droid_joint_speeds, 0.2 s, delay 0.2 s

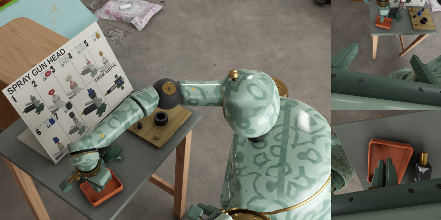R joints 119 -16 -109 48 -100 104 -47, 579 92 37, -3 -8 -100, 97 -25 -1, 4. L joints 78 80 31 142 -88 127 -4, 276 272 317, 61 -45 -65, -59 -80 -1, 110. Torso joints 157. Base. Camera 213 651 1125, 17 -64 -75, -96 -27 1

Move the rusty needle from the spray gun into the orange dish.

[-0.08, 0.17, 0.11, 0.26, -0.03, -0.28, 0.23, 0.83, 0.00, 0.00, 0.00, 0.00, 0.00, 0.00, 0.00, 0.00, 0.000, 0.000, 0.000, 0.00]
